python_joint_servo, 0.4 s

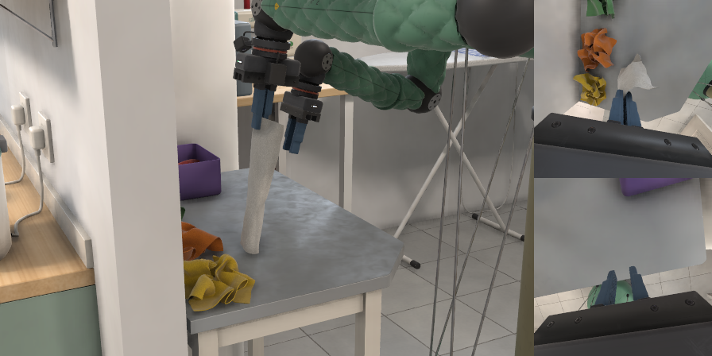R joints -8 26 -20 131 16 -97 23, 505 -203 102, 27 5 -96, 17 -99 0, 24. L joints 66 42 -85 118 59 -88 -4, 663 111 240, 17 3 -98, -97 -17 -18, 2. Torso joints 893. Base. Camera 1019 1442 560, -25 -92 -30, -96 27 -2
right.servo_j([-0.132, 0.459, -0.356, 2.282, 0.284, -1.689, 0.401])
right.gripper.move(0.024)
left.servo_j([1.158, 0.737, -1.482, 2.065, 1.030, -1.530, -0.075])
left.gripper.move(0.002)
torso.move(0.893)
base.move(0.000, 0.000, 0.000)

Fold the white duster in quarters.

left.servo_j([1.140, 0.738, -1.496, 2.100, 0.993, -1.538, -0.038])
left.gripper.move(0.000)
